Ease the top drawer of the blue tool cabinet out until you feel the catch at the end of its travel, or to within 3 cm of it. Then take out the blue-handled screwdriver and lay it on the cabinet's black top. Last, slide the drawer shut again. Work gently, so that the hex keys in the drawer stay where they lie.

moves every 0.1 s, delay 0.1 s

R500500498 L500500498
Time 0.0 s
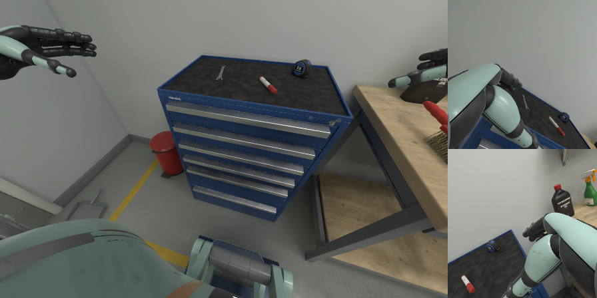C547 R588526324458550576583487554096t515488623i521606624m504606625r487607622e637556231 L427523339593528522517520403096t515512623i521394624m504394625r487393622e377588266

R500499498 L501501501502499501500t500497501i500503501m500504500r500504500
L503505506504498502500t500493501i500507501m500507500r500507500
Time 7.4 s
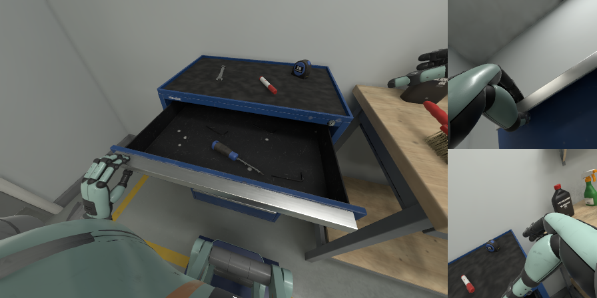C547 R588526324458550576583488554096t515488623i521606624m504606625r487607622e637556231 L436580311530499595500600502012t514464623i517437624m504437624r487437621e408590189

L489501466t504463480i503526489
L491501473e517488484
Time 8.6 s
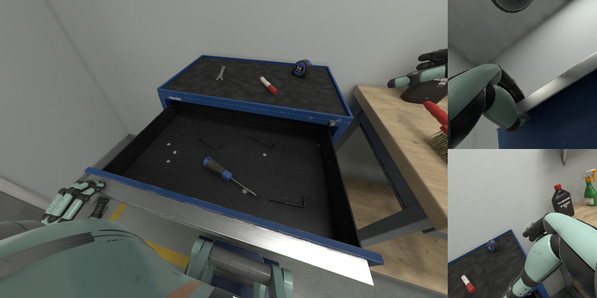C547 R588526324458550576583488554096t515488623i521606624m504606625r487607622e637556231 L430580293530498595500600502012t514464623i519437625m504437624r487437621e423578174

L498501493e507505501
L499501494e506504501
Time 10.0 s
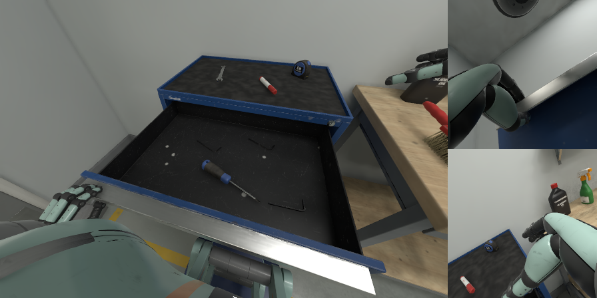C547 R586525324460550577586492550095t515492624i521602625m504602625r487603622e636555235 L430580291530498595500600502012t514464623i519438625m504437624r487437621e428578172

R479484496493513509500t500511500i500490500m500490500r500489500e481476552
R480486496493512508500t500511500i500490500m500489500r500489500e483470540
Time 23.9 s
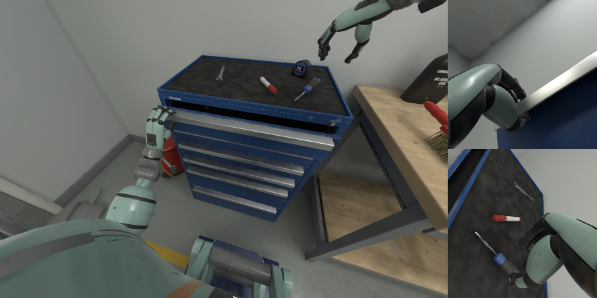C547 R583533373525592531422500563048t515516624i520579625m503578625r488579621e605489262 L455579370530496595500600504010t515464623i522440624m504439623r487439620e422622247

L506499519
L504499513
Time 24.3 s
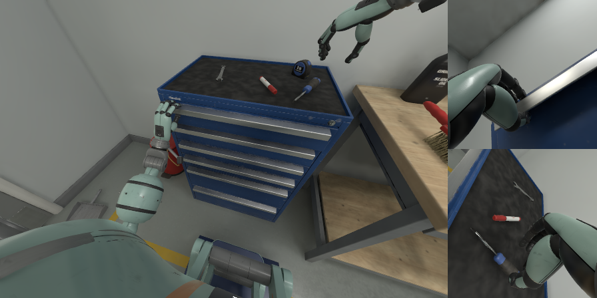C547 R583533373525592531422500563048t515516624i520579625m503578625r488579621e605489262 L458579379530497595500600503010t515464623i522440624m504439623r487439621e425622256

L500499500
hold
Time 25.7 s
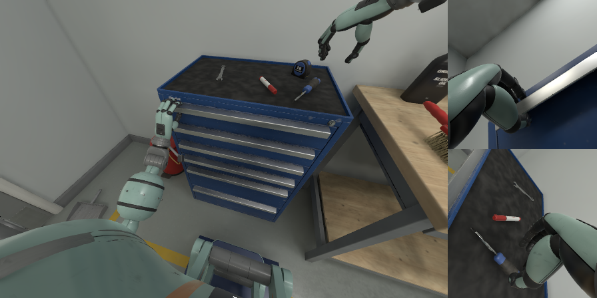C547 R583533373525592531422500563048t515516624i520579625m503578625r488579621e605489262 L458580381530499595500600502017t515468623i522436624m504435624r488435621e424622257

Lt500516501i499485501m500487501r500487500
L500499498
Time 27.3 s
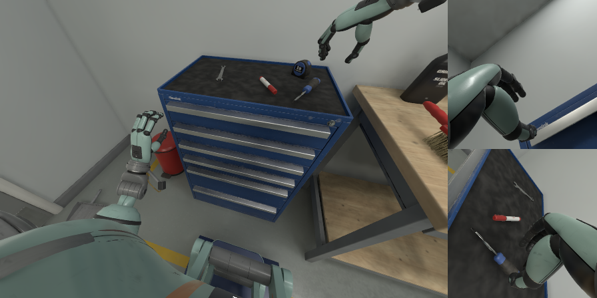C547 R583533373525592531422500563048t515516624i520579625m503578625r488579621e605489262 L449577351530499595500600501052t515487624i522419625m504419625r488419622e417618228

L499499497
hold
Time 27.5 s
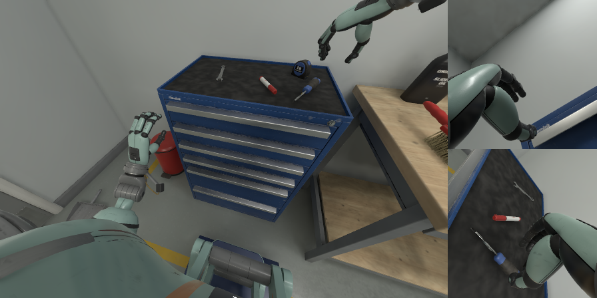C547 R583533373525592531422500563048t515516624i520579625m503578625r488579621e605489262 L448577350530499595500600501052t515487624i522419625m504419625r488419622e417617226

hold
hold
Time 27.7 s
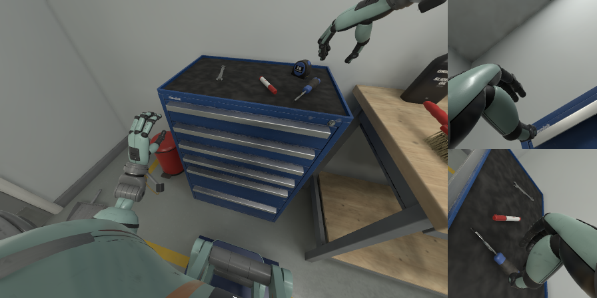C547 R583533373525592531422500563048t515516624i520579625m503578625r488579621e605489262 L448577350530499595500600501052t515487624i522419625m504419625r488419622e417617226

hold
hold
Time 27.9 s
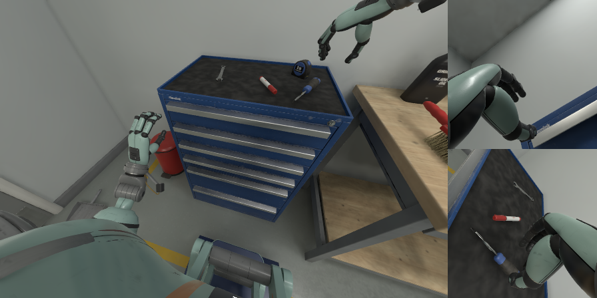C547 R583533373525592531422500563048t515516624i520579625m503578625r488579621e605489262 L448577350530499595500600502052t515487624i522419625m504419625r488419622e417617226

L500500499
hold
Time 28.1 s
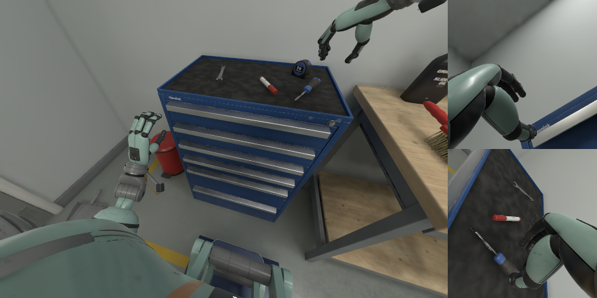C547 R583533373525592531422500563048t515516624i520579625m503578625r488579621e605489262 L448577350530499595500600501052t515487624i522419625m504419625r488419622e417617226

hold
hold
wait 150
done
